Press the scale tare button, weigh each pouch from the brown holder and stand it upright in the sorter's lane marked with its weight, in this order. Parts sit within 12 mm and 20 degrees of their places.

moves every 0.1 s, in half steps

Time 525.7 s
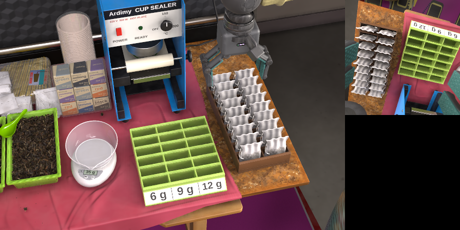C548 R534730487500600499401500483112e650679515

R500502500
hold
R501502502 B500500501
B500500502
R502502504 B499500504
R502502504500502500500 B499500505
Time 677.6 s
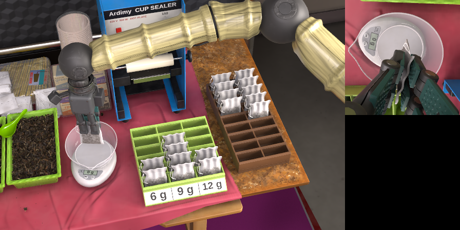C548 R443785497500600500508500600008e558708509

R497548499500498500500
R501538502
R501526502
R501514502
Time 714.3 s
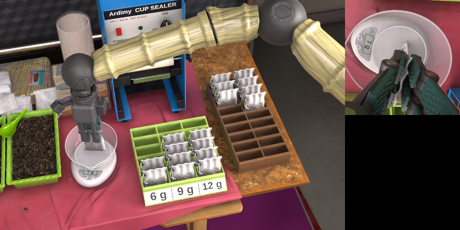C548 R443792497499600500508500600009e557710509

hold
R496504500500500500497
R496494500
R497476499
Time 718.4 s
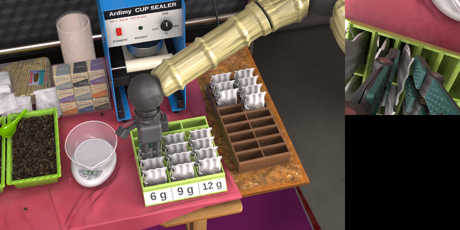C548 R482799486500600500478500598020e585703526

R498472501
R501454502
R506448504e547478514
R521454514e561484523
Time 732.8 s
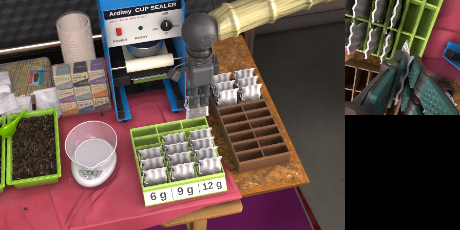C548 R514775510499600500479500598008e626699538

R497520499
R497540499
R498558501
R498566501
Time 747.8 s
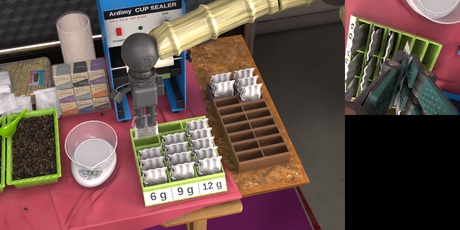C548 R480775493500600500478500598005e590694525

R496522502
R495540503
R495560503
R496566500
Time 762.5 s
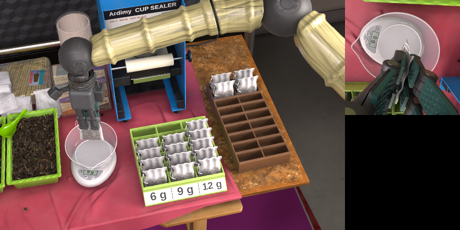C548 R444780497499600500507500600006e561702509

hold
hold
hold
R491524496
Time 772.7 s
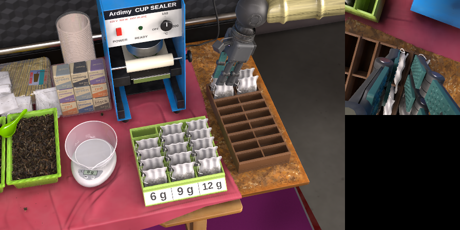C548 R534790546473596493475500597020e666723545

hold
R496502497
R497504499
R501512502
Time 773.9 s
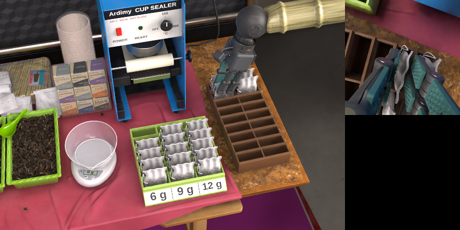C548 R535799547473596494476500597020e667727546

hold
R497502499499500498487
hold
hold
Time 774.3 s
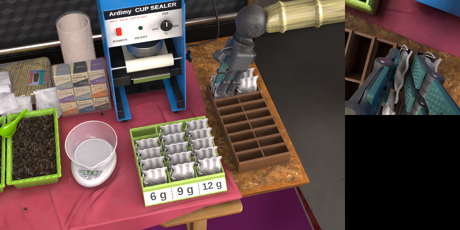C548 R535799547473596493476500597020e666726546

R497502499
hold
hold
R497498499
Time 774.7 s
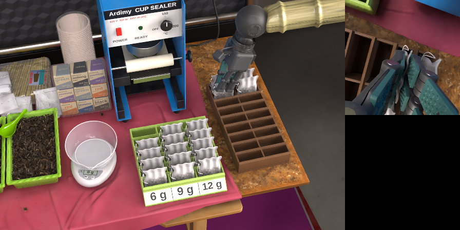C548 R535799547473596493476500597007e666726546

R497480499
R497458499
R497434499500500500497
R499420498
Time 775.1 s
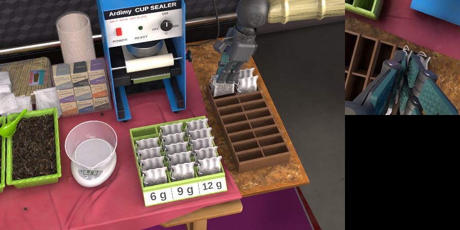C548 R535787547473596493476500597005e667724545

R497422499
R496434496
R486448482500502500500
R477460464500504500500
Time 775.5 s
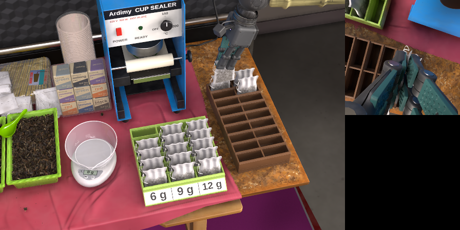C548 R534774544472596494477500597004e667720544

R462476438502506499500
R449490418502508499500
R435498412500508500500
R425500419498508501500
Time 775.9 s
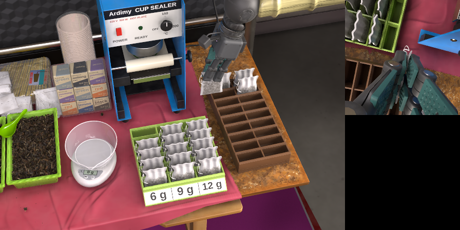C548 R523771527473596496483499598004e656711543

R412502433498510501500e434470493
R403502446500510500500e426472491
R394502455500508500500
R393502462500508500500
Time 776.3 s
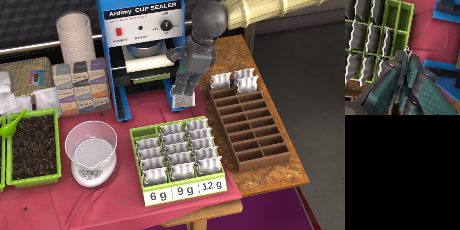C548 R502771516473596497489500599004e634702540

R392502463498508501500
R391502466499510503500
R391504466501510502500
R391502466501508502500
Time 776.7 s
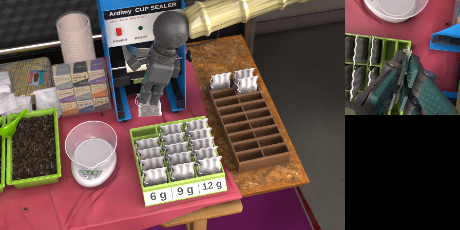C548 R480771509473596499496500600004e610697534

R392502465501508502500
R393502467501510502500
R396504467501510502500
R400508470501508502500
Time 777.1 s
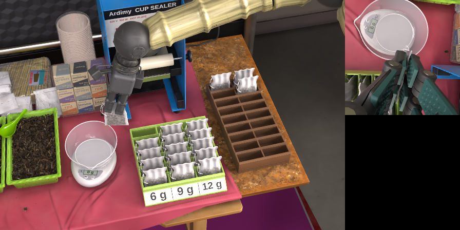C548 R458771501473596501503500600004e588695524

R411514475501506502500
R427522479501506502500
R448530486
R465536493499504503500
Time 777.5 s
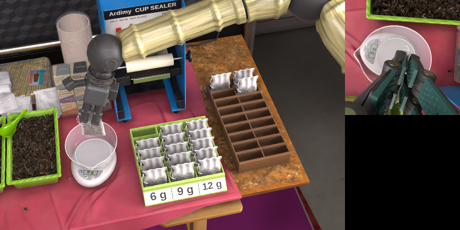C548 R444776497473596502506500600004e573698516

R481532498
R491524500
R496514500
R498508501
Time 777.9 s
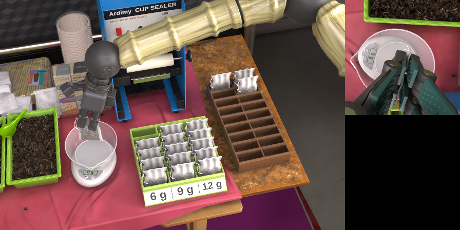C548 R443779496472596502507500600004e571700516

hold
hold
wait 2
R496504502
R496506502
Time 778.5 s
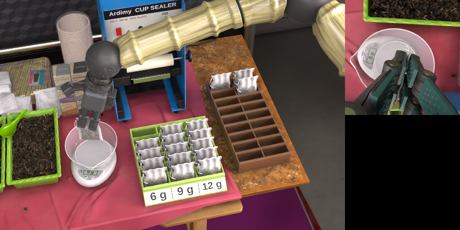C548 R443779497472596502507500600004e571700516

hold
hold
hold
R497518499
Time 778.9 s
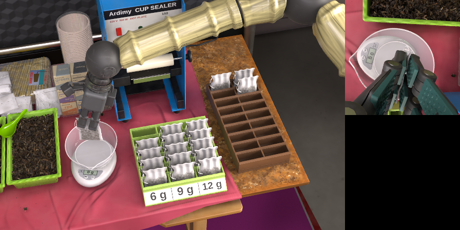C548 R443780497472596502507500600004e571701516

R497536499
R496548500501498497500
R496546500
R497538499500498500500
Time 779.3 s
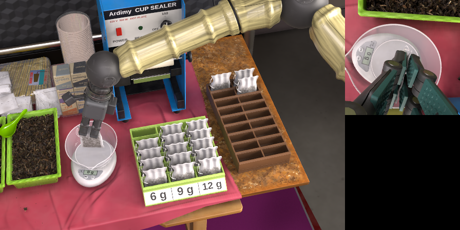C548 R443789497473596502506500600004e570704517

R498528501
R498516501
R497508499500500500520
hold
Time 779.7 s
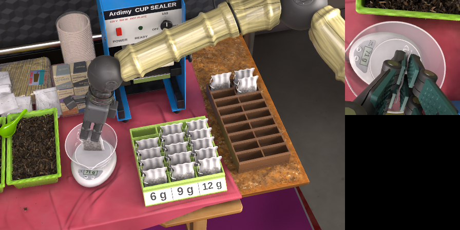C548 R443791497472596502506500600013e569706517

hold
hold
R497504499501500497500
R497506499499500489500
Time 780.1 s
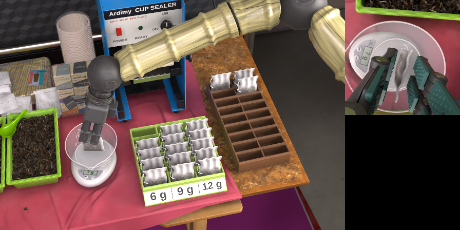C548 R443791497474596502506500600026e569705517

R496508500499500480500
R496508500499500476500
R497508499498502474500
R497506499498500474500
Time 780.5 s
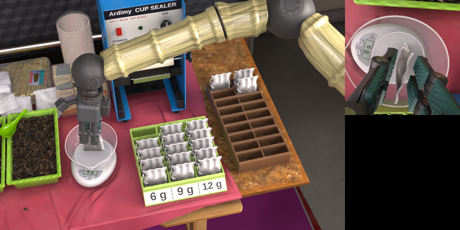C548 R443792497491600500506500600026e562708512

R496506500499500476500
R495506498501500484500
R497506499
hold
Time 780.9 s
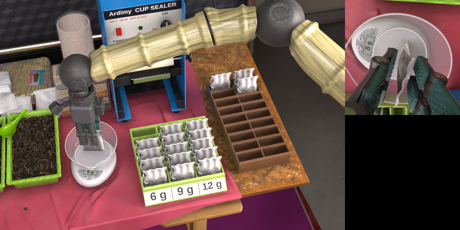C548 R442793497500600500506500600026e556710508

hold
hold
hold
R503500501
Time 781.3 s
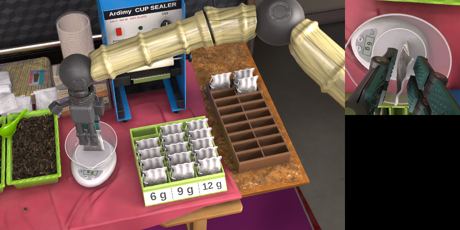C548 R442792497500600500506500600026e558709509

R504500503
R504500503
hold
hold
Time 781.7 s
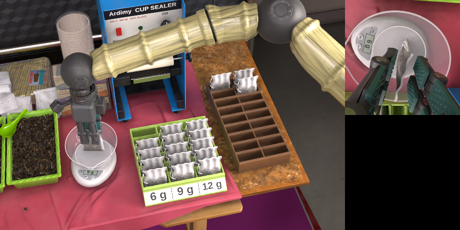C548 R443792497500600500506500600026e559708510

hold
R497504499500500500481
hold
hold
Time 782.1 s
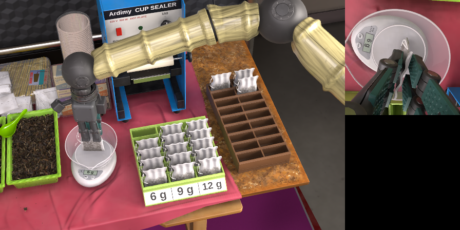C548 R444792497500600500506500600008e559708510

hold
R495502498500500500497
R494484496
R496462497
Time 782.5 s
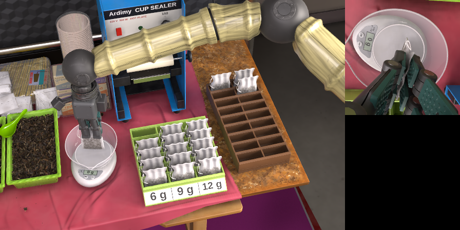C548 R444789497499600500506500600005e558708509

R505442497501498497500
R523434502501494497500
R551444508500488500500
R579462514500482500500
